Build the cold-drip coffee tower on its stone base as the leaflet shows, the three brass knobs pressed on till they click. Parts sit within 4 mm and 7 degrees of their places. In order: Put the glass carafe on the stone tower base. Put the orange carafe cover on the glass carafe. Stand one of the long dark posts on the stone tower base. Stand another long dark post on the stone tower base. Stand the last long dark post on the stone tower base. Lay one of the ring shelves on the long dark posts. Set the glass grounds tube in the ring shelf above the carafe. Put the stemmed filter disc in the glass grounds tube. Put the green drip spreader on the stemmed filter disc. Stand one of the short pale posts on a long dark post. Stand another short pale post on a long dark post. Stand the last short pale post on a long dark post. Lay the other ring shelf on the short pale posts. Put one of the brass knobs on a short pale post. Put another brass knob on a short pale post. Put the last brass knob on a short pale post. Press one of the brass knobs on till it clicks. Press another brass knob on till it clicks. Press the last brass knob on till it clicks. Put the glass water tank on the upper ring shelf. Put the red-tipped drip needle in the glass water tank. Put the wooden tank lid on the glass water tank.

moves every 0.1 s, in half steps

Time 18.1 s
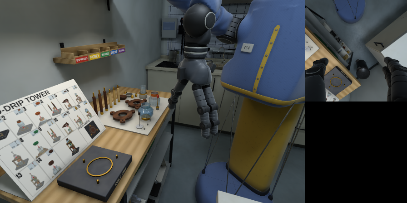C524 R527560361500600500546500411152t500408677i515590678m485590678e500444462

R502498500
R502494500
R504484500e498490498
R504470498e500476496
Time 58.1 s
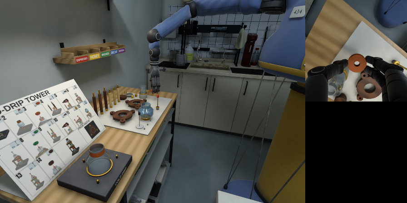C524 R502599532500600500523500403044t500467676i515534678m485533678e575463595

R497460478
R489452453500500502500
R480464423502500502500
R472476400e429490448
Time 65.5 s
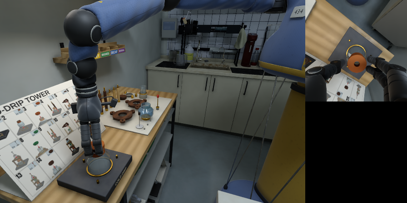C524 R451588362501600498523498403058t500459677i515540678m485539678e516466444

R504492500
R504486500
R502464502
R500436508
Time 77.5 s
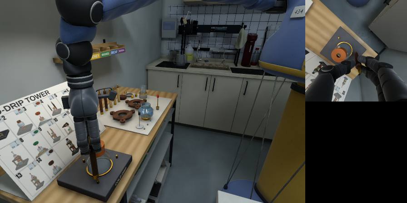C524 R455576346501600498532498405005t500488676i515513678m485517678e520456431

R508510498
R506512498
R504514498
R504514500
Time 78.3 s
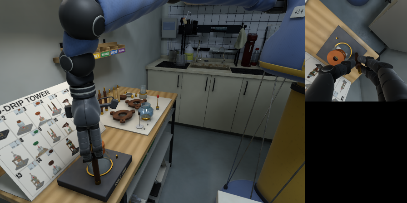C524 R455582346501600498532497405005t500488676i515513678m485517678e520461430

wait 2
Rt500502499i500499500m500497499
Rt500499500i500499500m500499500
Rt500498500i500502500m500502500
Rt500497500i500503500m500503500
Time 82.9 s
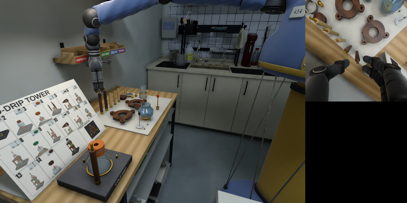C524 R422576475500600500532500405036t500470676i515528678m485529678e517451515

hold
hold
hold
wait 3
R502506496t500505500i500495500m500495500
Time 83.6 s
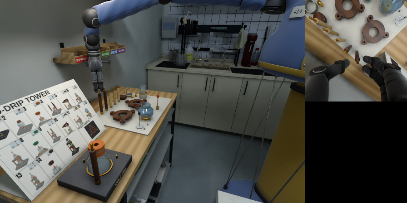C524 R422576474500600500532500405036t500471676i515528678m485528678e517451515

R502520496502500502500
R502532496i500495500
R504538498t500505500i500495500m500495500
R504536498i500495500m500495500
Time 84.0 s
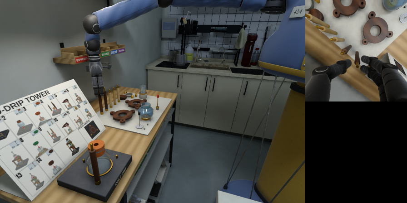C524 R421584474500600501531501405023t500477676i515522678m485523678e517455513

R504530498t500504500i500495500
R504516498t500504500i500495500m500495500
Rt500504500i500495500m500495500
Rt500504500i500495500m500495500
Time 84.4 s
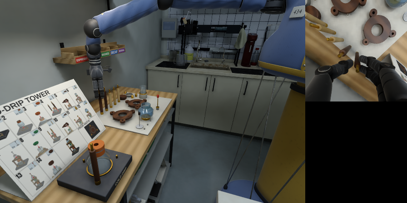C524 R421587474499600501532501405013t500482676i515516678m485517678e516458513

Rt500504500i500494500m500495500
Rt500504500i500494500m500495500
Rt500499500i500498500m500495500
Rt500502499i500498499m500499499
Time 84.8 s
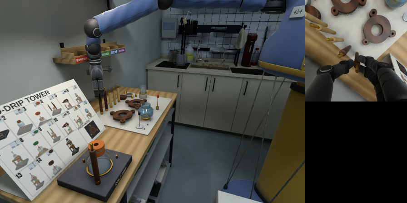C524 R421587474499600501532501405007t500483677i515513679m485513678e516458513

Rt500505498i500497498m500498498
hold
Rm500498499
hold
Rm500497499
R502494498
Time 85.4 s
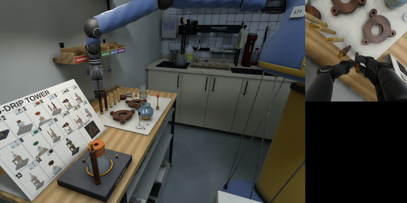C524 R421587474499600501532501405006t500484676i515512678m485514678e516458513

R502482498i500497499
R504466496
R511456485
R516456471m500496499
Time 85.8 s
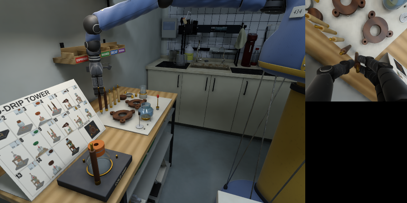C524 R421583474499600501532501405006t500484676i515512678m485514678e517455514

R520464463
R518474461t500505498i500496499e495488478
R513486475e495496480
hold
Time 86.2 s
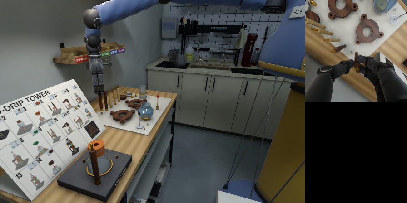C524 R425577466499600501532501405006t500485676i515512678m485514678e517450513

hold
hold
R509472484
R518450465
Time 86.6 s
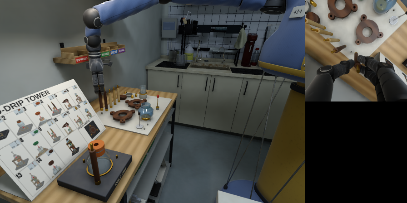C524 R425576465500600501532501405006t500485676i515512678m485514678e517450513

R530454434
R543476412
R548490399500500498500e490502457
R546490397498500498500e491500455
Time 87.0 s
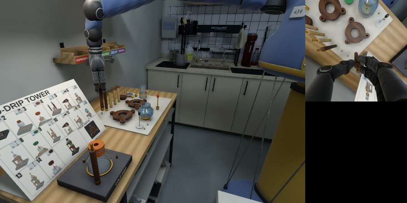C524 R431570452499600501532501405006t500485676i515512678m485514678e516446509

R546490399e491502453
R548490399e491504451
R548490399e491504447
R548490399
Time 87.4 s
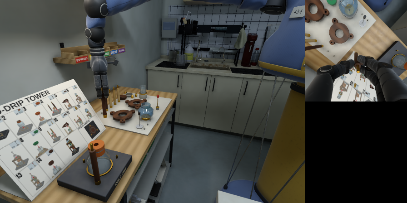C524 R441568428500600500531500405006t500485676i515512678m485514678e515445500

R548492399
R548492397498500500500
R548492397e494506438
R546490399
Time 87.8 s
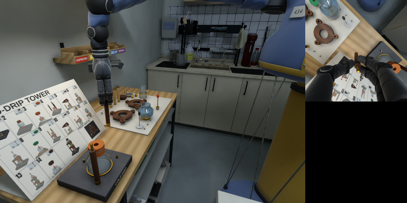C524 R450567409500600500531500405006t500485676i515512678m485514678e513445489

R546490399498498498500
R548492399
R546494399498500500500e500506426
R544498404e502506428
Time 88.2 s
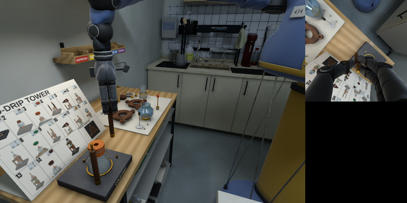C524 R460566385501600499532499405006t500485676i515512678m485514678e513446474

R534518430e501522442
R523538457
R511544483
R504532494
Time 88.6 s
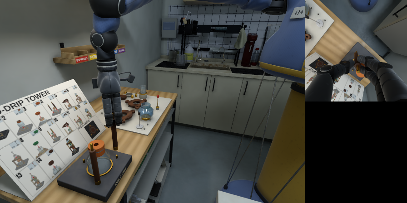C524 R464571374500600499532499405006t500485676i515512678m485514678e513451466

R502516500
hold
hold
hold
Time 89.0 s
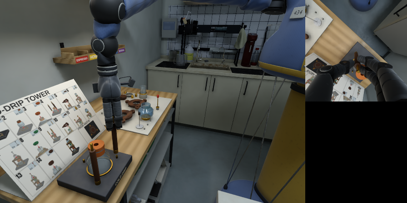C524 R464575374500600499532498405006t500485676i515512678m485514678e513452466

hold
hold
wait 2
R504498500
hold
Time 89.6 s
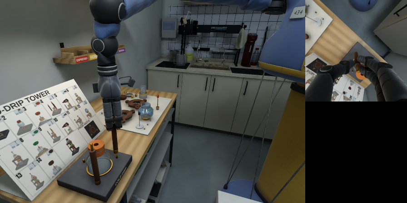C524 R464575374500600498532498405006t500485676i515512678m485514678e513452466

hold
hold
R504502498
R506510496
R504516496
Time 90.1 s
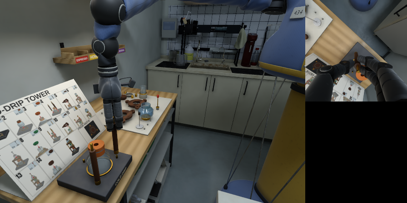C524 R464576374500600498532498405006t500485676i515512678m485514678e513453466

R504518496
R502520498
R502522498
R502514498
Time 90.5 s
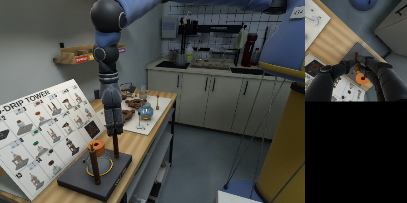C524 R465581374501600499532499405006t500485676i515512678m485514678e512456465

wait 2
Rt500503499i500497499
Rt500501500i500499500m500499500
Rt500499500i500501500m500501500
Rt500498500i500502500m500502500
Rt500497500i500504500m500504500
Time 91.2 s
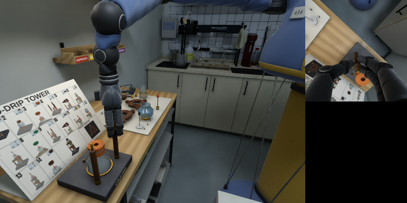C524 R465582374500600499532498405009t500483676i515513678m485515678e512457465

Rt500496500i500505500m500505500
Rt500488500i500515500m500513500
hold
hold
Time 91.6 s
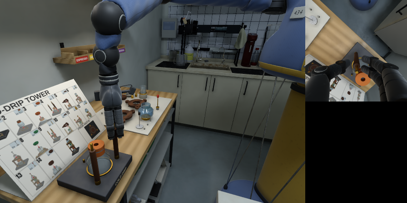C524 R465582374500600499532498405029t500474676i515524678m485525678e512457465

hold
R502494500
R502490500t500499500
R502480498
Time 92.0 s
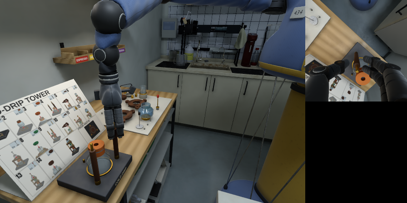C524 R465581374500600498532498405036t500470676i515529678m485528678e512456465

R502454498
R502426502e502460500
R497406516e503444516
R492406534500502500500
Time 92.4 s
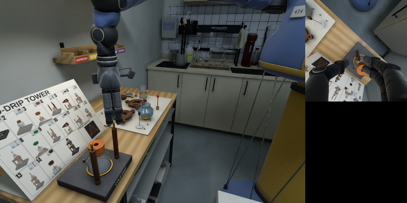C524 R464566376500600498532498405036t500470676i515529678m485528678e513448468

R481428559502504500500
R471454582502504500500
R468482594502504498500
R466498598500504498500e502496566
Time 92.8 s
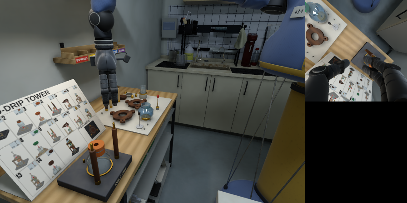C524 R458558394500600499529499404036t500470676i515529678m485528678e513442481

R466506598502504500500
R468504598502504500500
R470506598502506500500
R468506598
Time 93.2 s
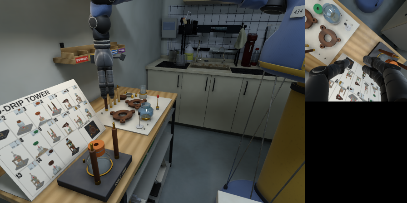C524 R451560415500600499526499403036t500470676i515529678m485528678e515441496

R466506598500504500500e507506552
R466506598502504500500
R466506600502506502500
R466506598502506502500
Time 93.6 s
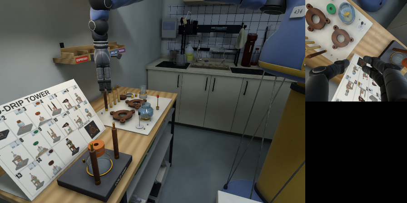C524 R443562437500600500522500403036t500470676i515529678m485528678e517442508

R466506600
R468506598502504500500e508508535
R468506600502506500500e508506533
R468504598e508512533
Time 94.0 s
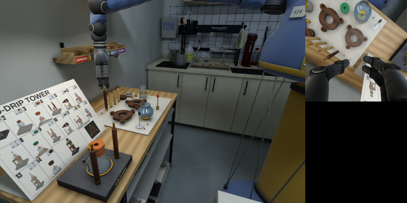C524 R436564458500600500519500402036t500470676i515529678m485528678e519443518

R466504598502504502500e506516528
R466506598502506502500e507514524
R466506596e505512518
R471512592502504500500
